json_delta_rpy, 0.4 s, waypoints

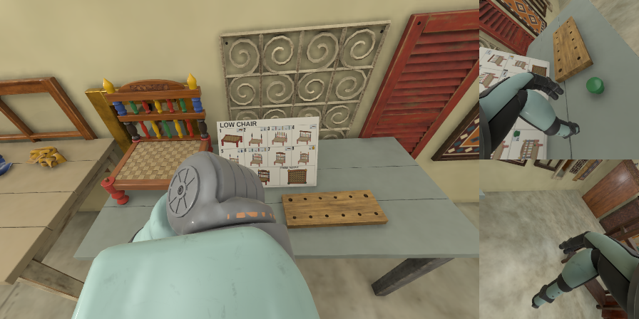R 534 -213 398, -1 0 -100, 100 0 -1, 81, tips 13 -10 103, 18 89 104, 3 90 105. L 79 481 112, 0 1 -100, -97 -25 0, 54, tips 12 -6 104, 20 -73 105, 5 -73 106. Base. Head 81 43. Camera 41 83 710, 6 72 -69, 99 -15 -7

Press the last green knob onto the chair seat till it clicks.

{"right": {"position": {"x": 0.2, "y": -0.1, "z": -0.2}}, "left": {"position": {"x": 61.0, "y": -42.0, "z": -46.6}, "rotation": {"roll": 0.0, "pitch": 0.4, "yaw": -16.8}, "thumb": {"thumb_x": 0.1, "thumb_y": -0.1, "thumb_z": 0.0}, "index": {"index_x": 0.5, "index_y": 0.1, "index_z": 0.0}, "middle": {"middle_x": -0.1, "middle_y": -0.1, "middle_z": 0.0}}, "base": {"forward": -0.1, "left": 0.0, "turn_left": 0.0}}
